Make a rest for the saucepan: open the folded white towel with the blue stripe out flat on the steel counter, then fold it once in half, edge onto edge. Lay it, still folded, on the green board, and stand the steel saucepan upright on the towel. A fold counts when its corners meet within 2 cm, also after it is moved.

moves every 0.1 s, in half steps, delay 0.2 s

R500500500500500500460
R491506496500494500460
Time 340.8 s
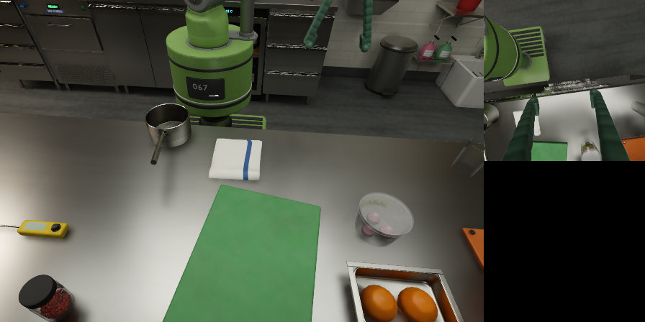C545 R569583453500600500600500493140e494461499

R476518488500484500460
R455530478500472500500
R437542468500460500460
R424552461500452500460
R418556459499448502460
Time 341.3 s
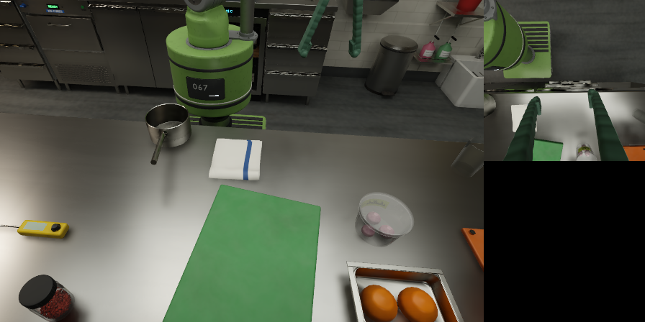C545 R562588449500600500600500509125e492460499

R418556459499448502460
R418556459497448500460
R417556458497446500465
R417556458498446503500
R420556458498446503500
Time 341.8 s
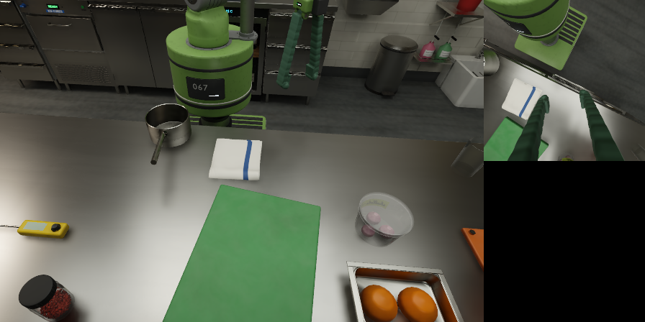C545 R539604438501600501584498555081e488460494

R420556458497446500500
R417556458497446500500
R417556458498446503500
R420556461498448503500
R424554461496450502500
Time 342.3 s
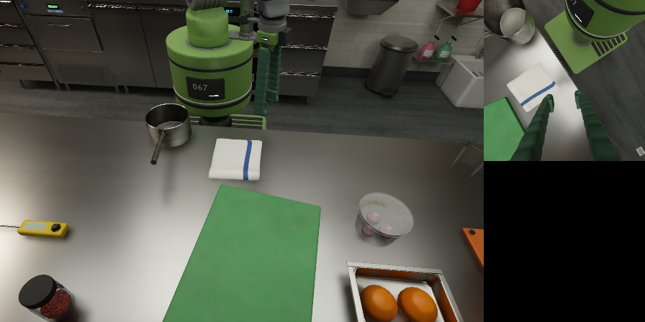C545 R516619427502600501546498589059e486463483

R435544467496458502500
R451534475498468503500
R473520486498480503500
R489506495
hold
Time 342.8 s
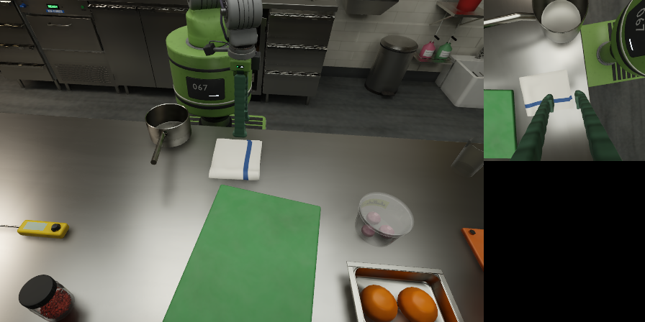C545 R499631419501600501509499600059e482468469

hold
R500504500
R499514504
R498526506
R498540506
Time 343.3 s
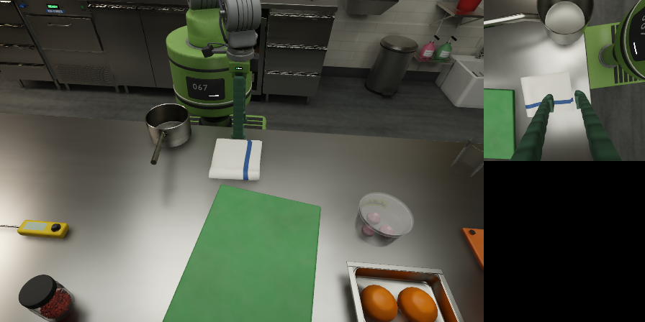C545 R498632418500600500507500600059e482468469

R498546506
R499542504
R499534502
R499518502
R500506500
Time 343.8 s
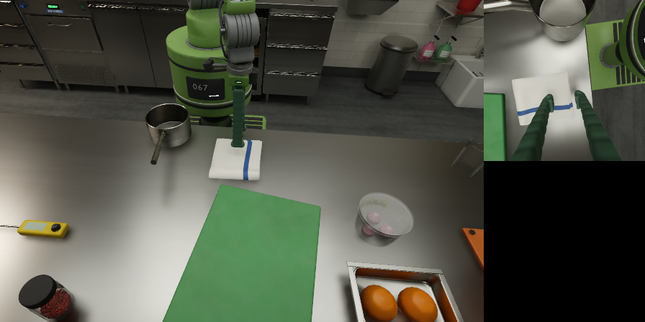C545 R498643420500600500507500600059e485473461

hold
hold
R500502500
R500504500
R500508500
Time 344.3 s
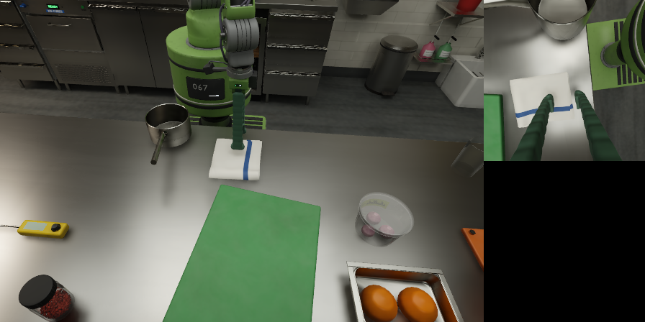C545 R498645420500600500507500600059e486474459

R500510500
R500510500
R500508500
R500508500
R500508500
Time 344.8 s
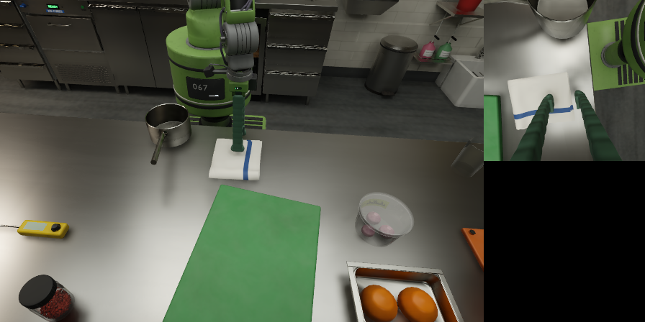C545 R498647420500600500507500600059e486476457

R500510500
R500510500
R500500500
hold
hold
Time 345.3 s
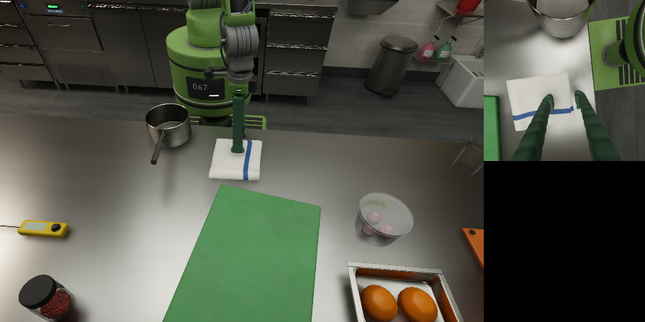C545 R498648420500600499507501600059e487477456

hold
hold
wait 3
R503502500500500500460
R514502498500506500460
R530500496502514501460
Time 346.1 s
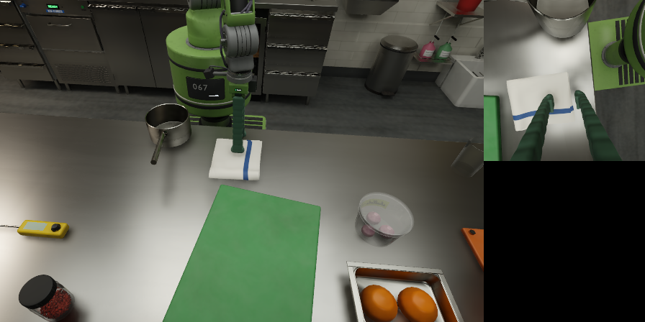C545 R498648420500600500507500600059e486476456

R549500490502522501500
R562502488501528498460
R568502487501532498460
R570502488501532498490
R571502486500532497490
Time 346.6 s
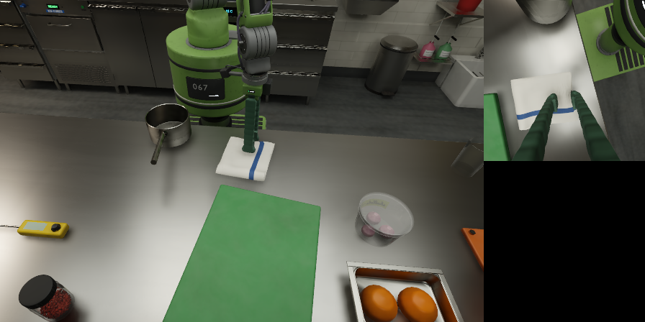C545 R510648418499600500526500597033e492478456

R571502486500534497490
R571502486501534498494
R571502486501532498492
R569502485500532497492
R569502482500534497495
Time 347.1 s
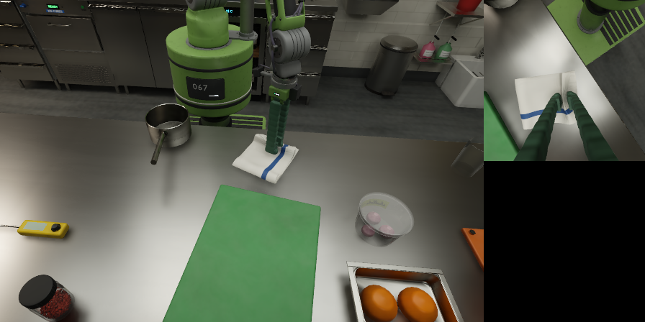C545 R529648414499600500555500584012e503482456

R570502481501534498500
R571502479501532498500
R567502479498532499500
R566502476498532499500
R567502474500530497500
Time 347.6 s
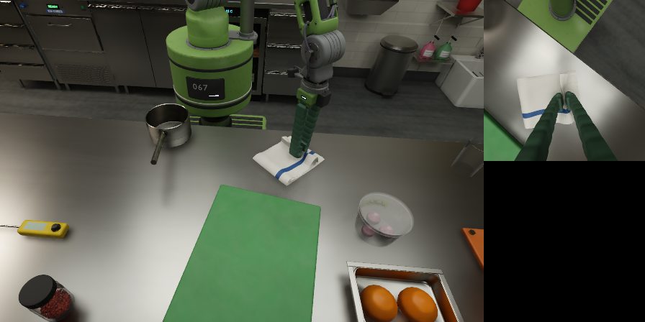C545 R548648409499600500578500563006e512488455

R564502472500530497540
R564502469500530497540
R565502467500530497540
R563502466500530497540
R563502466498530499540
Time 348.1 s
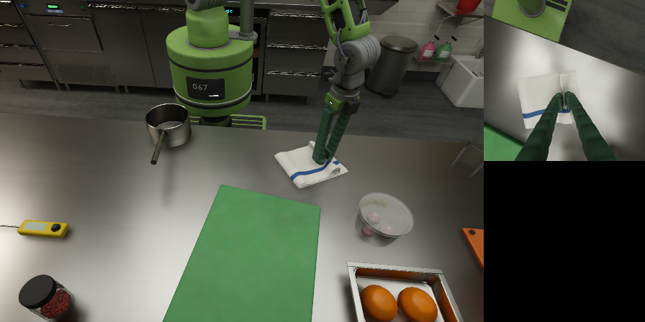C545 R565648401499600500593501538006e521496453

R563502466498530499540
R563502463500530497540
R563502463500530497500
R560502467498528499500
R551502473498524499500
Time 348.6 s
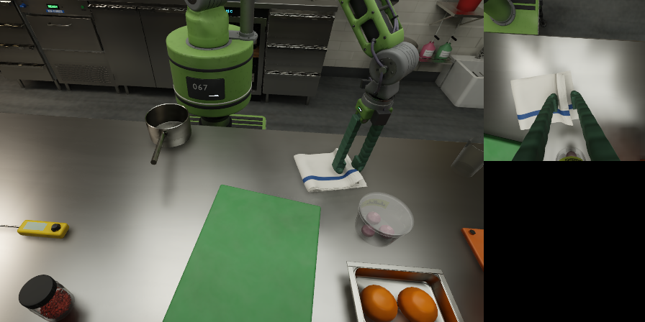C545 R582648392499600501600501510041e529508449

R537500479498518496500
R518500488498510496500
R505500496498502499507
R503496500
R501494498
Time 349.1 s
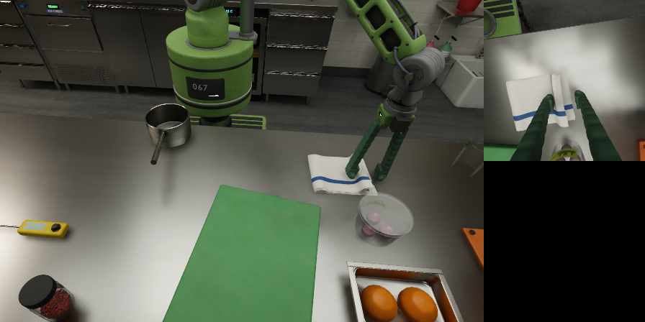C545 R592648386499600500600501493059e534518447

R500494500
R500496500
hold
R500500500501500498460
R500500500501500498460
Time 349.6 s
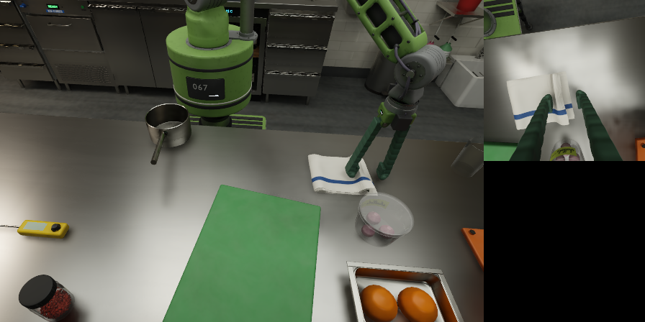C545 R593647386500600500600500493066e534518447

R500500500500500500460
hold
hold
R498500499500500500460
R500500500500500500460
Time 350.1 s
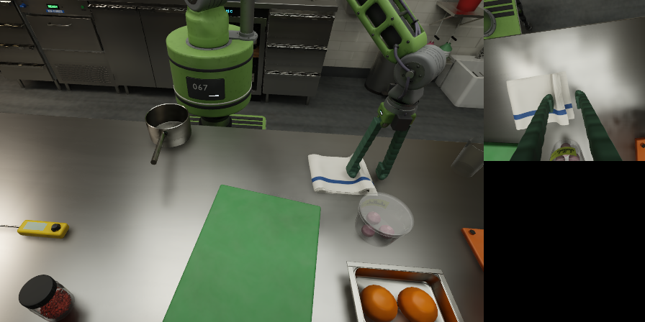C545 R593647386500600500600500493058e534517447

R500500500500500500460
R500500500500500500464
hold
hold
hold
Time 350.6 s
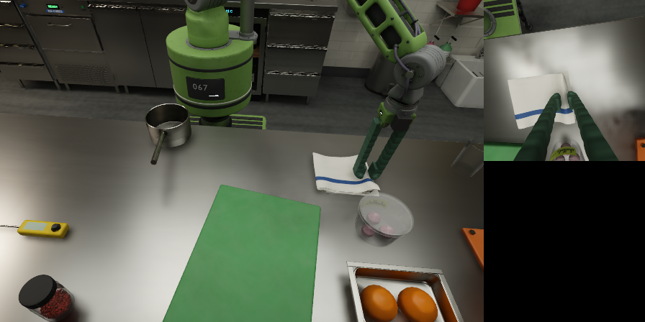C545 R592647386500600500600500493014e534517447

hold
hold
hold
hold
hold
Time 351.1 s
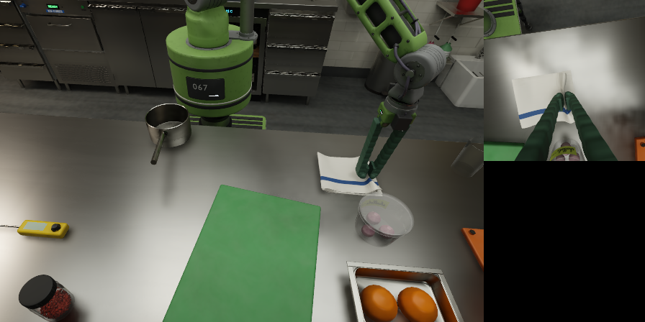C545 R592646386500600500600500493003e534517447

hold
R492484501500500497500
R482460502499500494500
R466432503500500493500
R452420503501500491500
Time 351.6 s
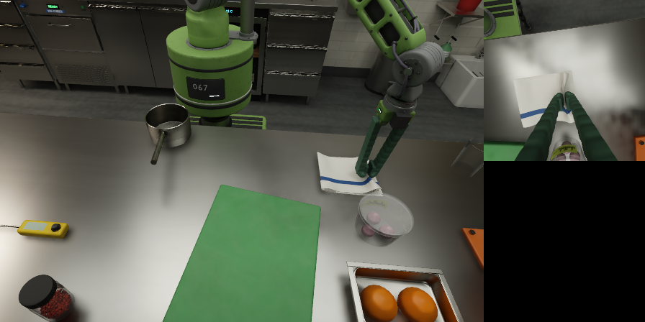C545 R591644386502600499600498493003e533515447

R436422504503500490500
R421432505501500491500
R412440506500500490500
R408446506500500490500
R402458507501500491500
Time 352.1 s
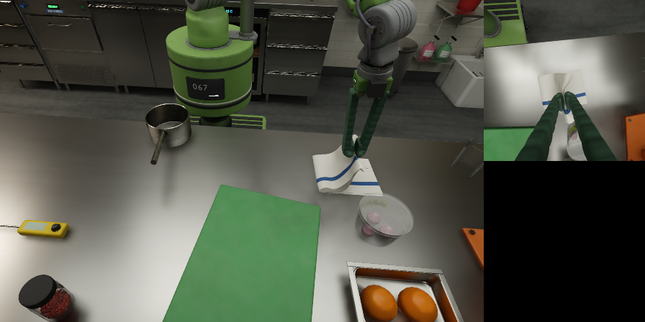C545 R575624388512599499599488493003e517493453

R399472507503500490500
R398494506501500488500
R397514508500500486500
R399534507500500486500
R405548506500500486500
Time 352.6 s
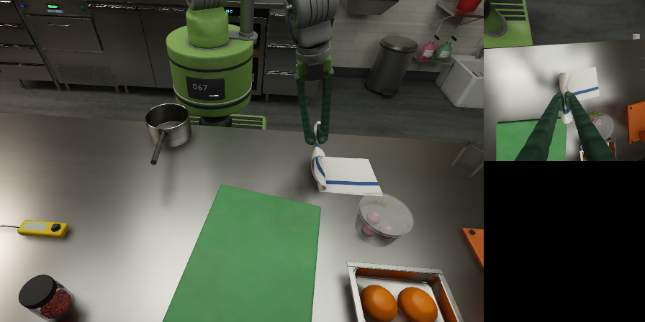C545 R547617390525597498597475493003e496477459

R412558504499500487500
R418566506498498489500
R425572506499498492500
R433572504499500492500
R449560503499500494500
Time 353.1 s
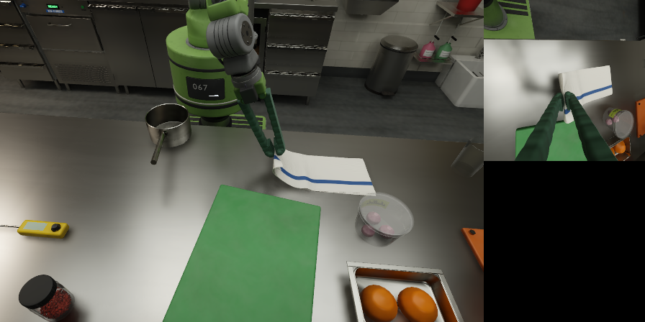C545 R522632391538592498592462493003e481478452

R463544503500500497500
R482522502498500499500
hold
hold
R502500501
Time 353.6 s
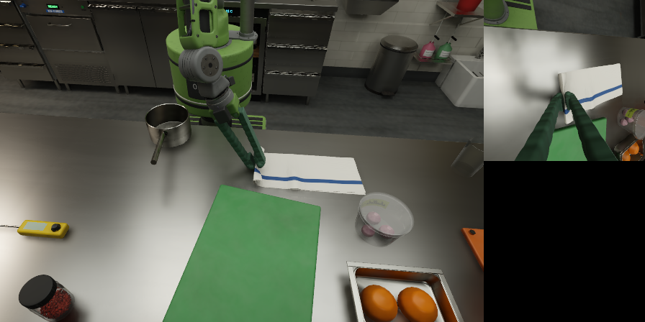C545 R512644392543590497590457494003e473486443

hold
hold
R500500500500500500527
hold
hold
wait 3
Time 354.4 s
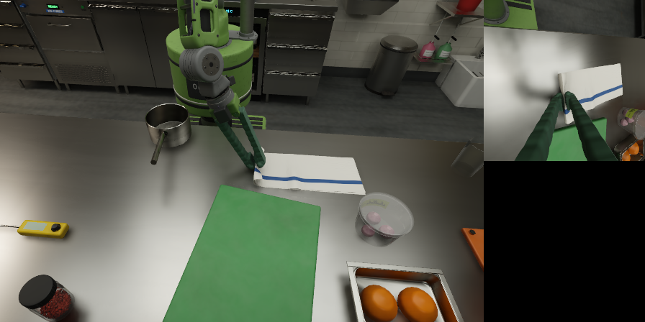C545 R512644392542591497590458494003e473485443

hold
hold
hold
hold
R497494500
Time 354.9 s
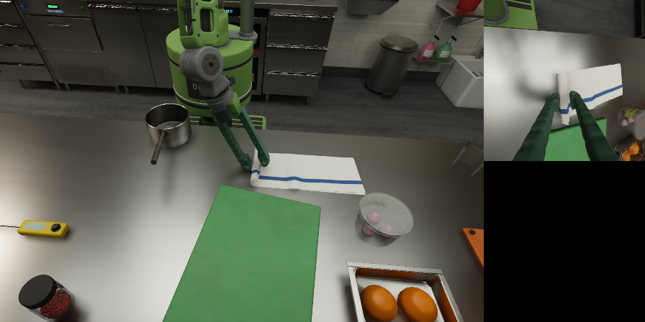C545 R512644392542591497590458494030e473485443

R489476502
R488458499500500503526
R513450489502500511500
R543456477504500522500
R572472468502500531500
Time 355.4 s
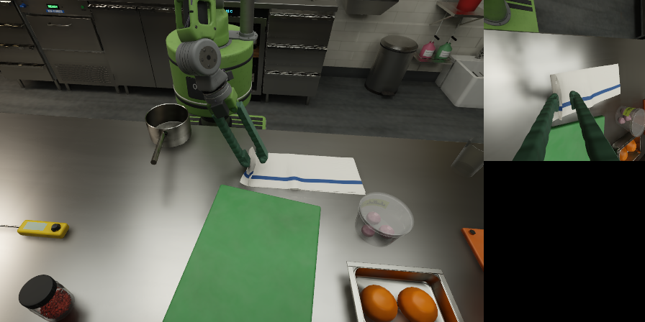C545 R510639392542591497591458494030e472482446

R588484462502500536500
R594490461502500536500
R587490464501500533500
R568492472502502526500
R547494479500502517500
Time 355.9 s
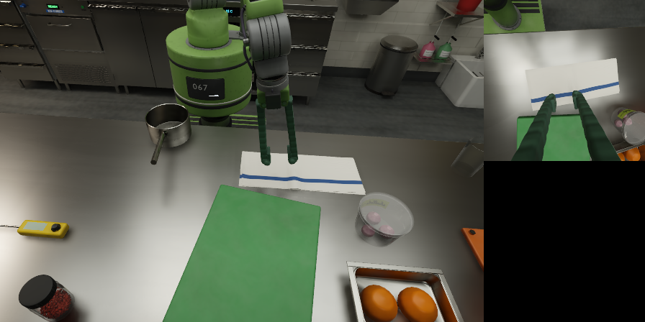C545 R529631383514599500599486494051e492483449

R522498489
R507500497497500500500
R499500502
hold
R498504499
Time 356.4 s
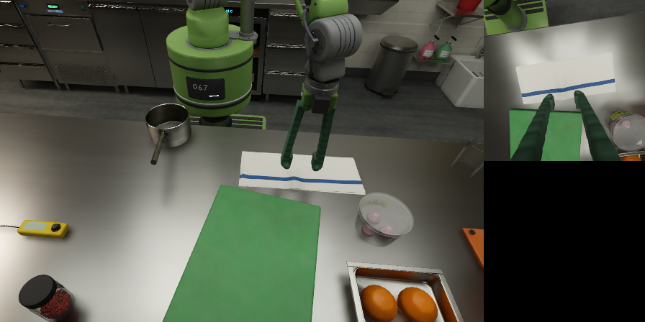C545 R540630379500600500600500493056e504490447

R496516499
R493530500
R491542499
R492546497
R496546499
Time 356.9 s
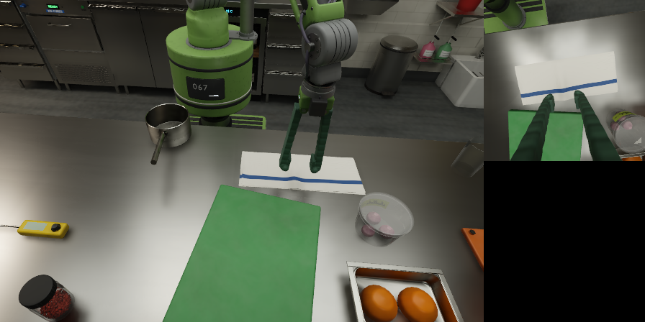C545 R540633379500600500600500493056e504491446

R498544499500500500500
R500540500
R500532500
R500518500
hold
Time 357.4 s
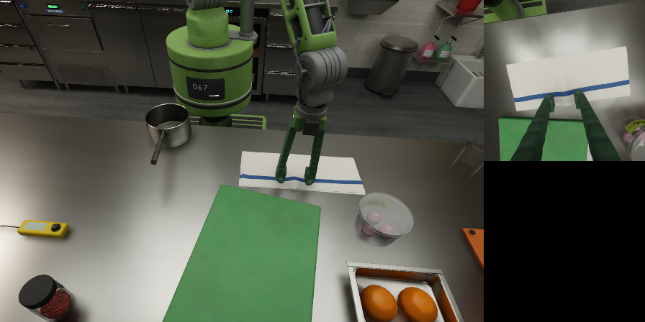C545 R538646378500600500600500493056e506498441

hold
R500500500500500500490
R500500500500500500490
R500500500500500500490
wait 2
R500500500500500500490
R500500500500500500490
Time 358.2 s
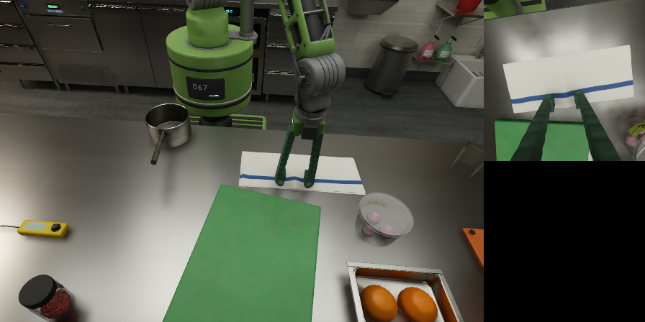C545 R538648378500600500600500493054e506499441

R500500500500500500490
R500500500500500500490
R500500500500500500490
R500502500500500500490
R500502500500500500490
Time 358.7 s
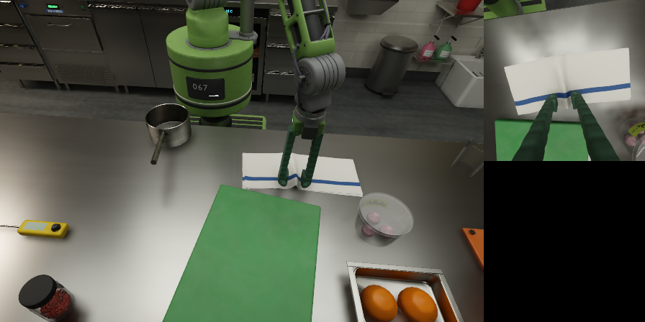C545 R538648378500600500600500493035e506499441

R500500500500500500490
R500502500500500500490
R500502500500500500490
R500500500500500500492
R500502500500500500494
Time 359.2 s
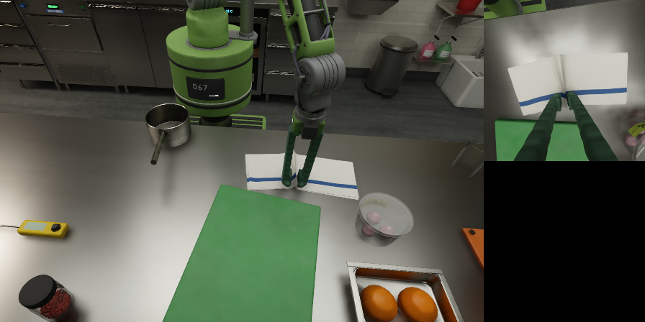C545 R538648378500600500600500493013e506499441

hold
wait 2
R500504500
R500504500501500498490
hold
hold
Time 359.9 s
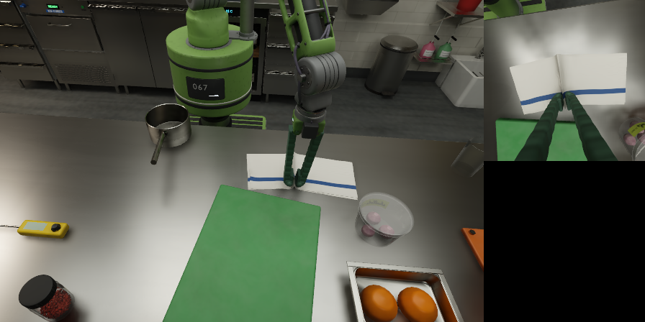C545 R538647378500600500600500493005e506499441

R500504500500500500500
hold
hold
R502488511
R504470522
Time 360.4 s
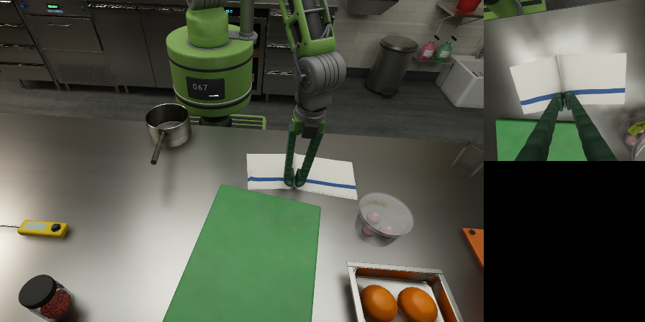C545 R538647378500600500600500493004e506498441

R505460538
R507460549
R509470563
R510482576
R512490584
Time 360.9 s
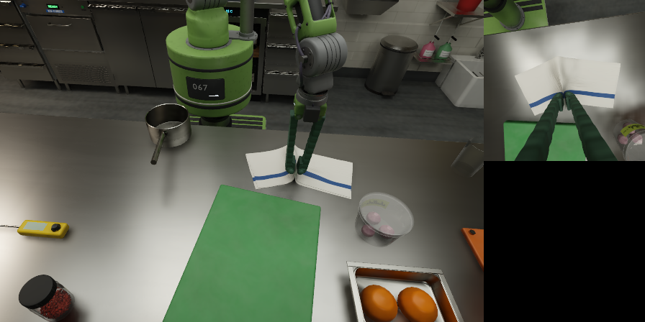C545 R539640386500600499600500493004e505491448

R512494584
R509502580
R510508573
R510516566
R507522559
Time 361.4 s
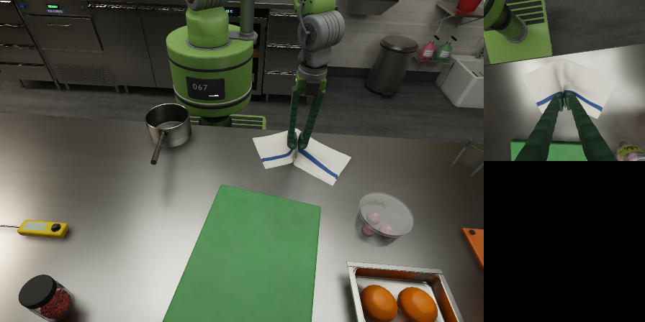C545 R543637408500600499600500493004e507481460

R507524552
R504520542
R503512524
hold
hold
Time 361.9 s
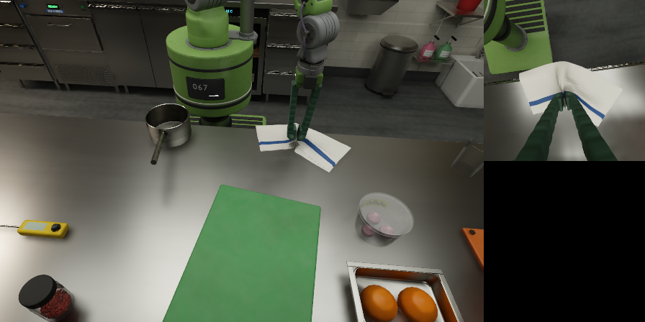C545 R545643423500600500600500493004e510480465

hold
R501502481
R502502460
R502504438
R500506427
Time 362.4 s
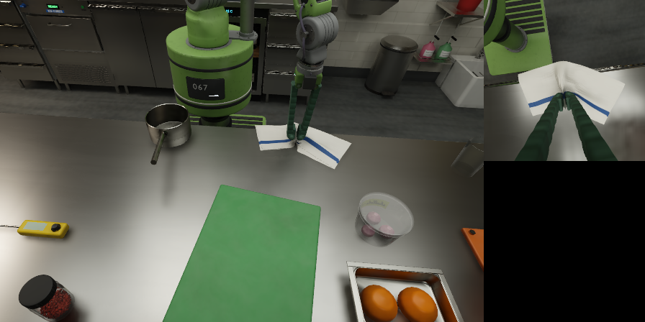C545 R545643423500600500600500493004e511480464

R501506422
R501506422
R501506425
R501506430
R502506431
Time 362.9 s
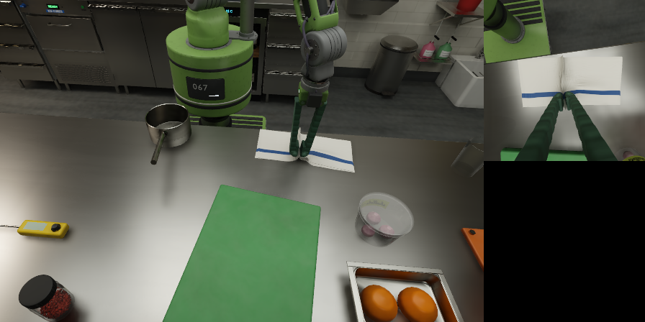C545 R545645403500600501600500493004e510488454

R503506433
R502506442
R501508457
R500510468
R501514478498500499540
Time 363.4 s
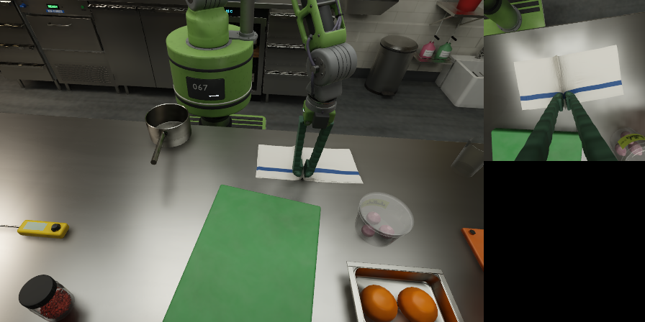C545 R545646385500600501600500493004e510497444

R501512488498500499540
R500510497498500499540
R500510503500500500540
R500510503501500498540
R500506500501500498540
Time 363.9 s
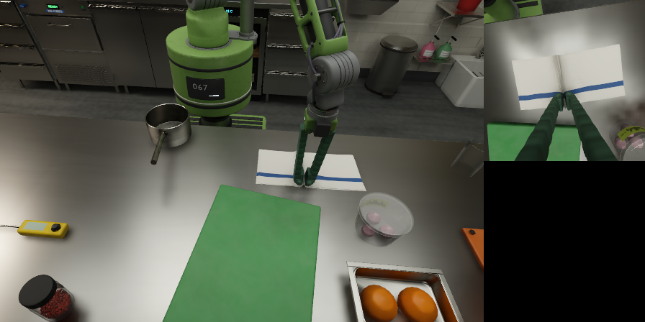C545 R545647380500600500600500493004e510500442

R499504502500500500540
R502504501500500500540
R500504503500498500536
hold
R500504503
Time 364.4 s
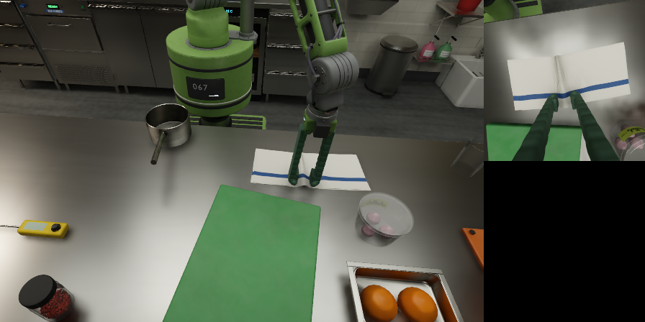C545 R546648380500600500600500493039e510500442

hold
hold
hold
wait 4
R502494501
R502488501500502500490
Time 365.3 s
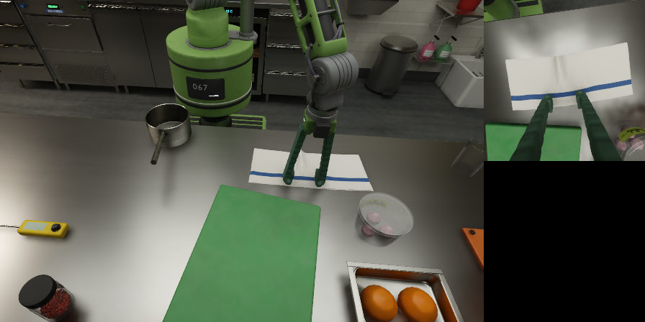C545 R545648380500600500600500493066e510500442

R509484501500502500490
R520486499500500500480
R528492498
R530500499
R521506498
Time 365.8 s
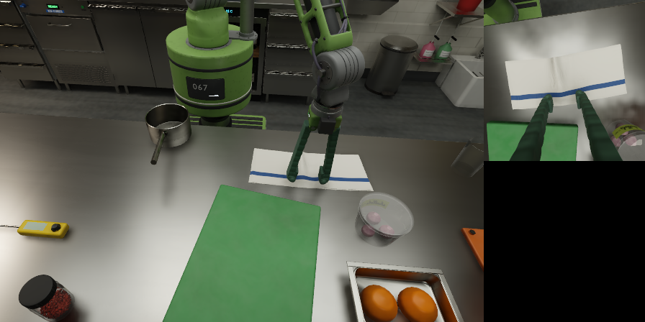C545 R549645380500600500600500493062e511499443

R513514499
R504516501
R501512498
R498506499
R500504500
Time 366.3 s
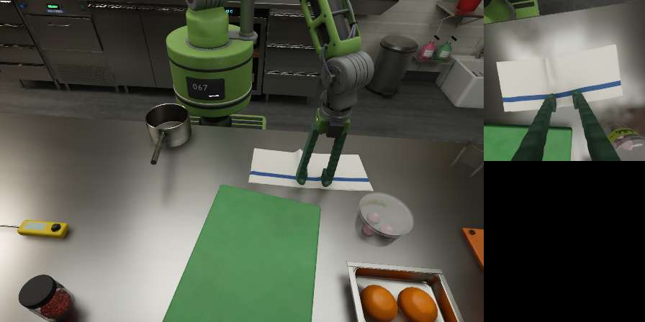C545 R553648380500600500600500493046e514502442

hold
R500502500500500500490
R500504500500500500490
R500504500500500500490
hold
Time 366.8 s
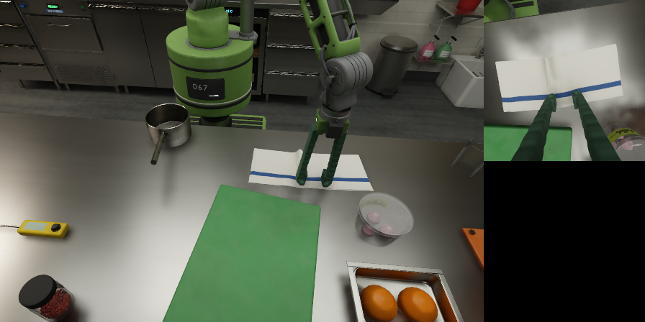C545 R553648380500600499600500493046e514502442

hold
hold
hold
R499504502502500501490
R499504502502500501490
